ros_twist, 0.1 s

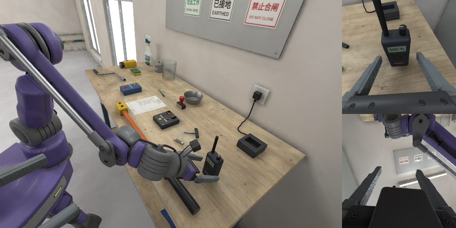R 353 -97 326, 48 87 -7, -85 49 21, 80. L 601 187 67, 65 51 -57, 62 -79 1, 80. Camera 523 -183 536, -13 81 -58, 98 20 5

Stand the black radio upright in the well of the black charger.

right_twist: {linear: {x: 0.000, y: 0.000, z: 0.000}, angular: {x: 0.00, y: 0.00, z: 0.00}}
right_gripper: {position: 0.080}
left_twist: {linear: {x: 0.050, y: 0.037, z: -0.044}, angular: {x: 0.00, y: 0.00, z: 0.00}}
left_gripper: {position: 0.080}
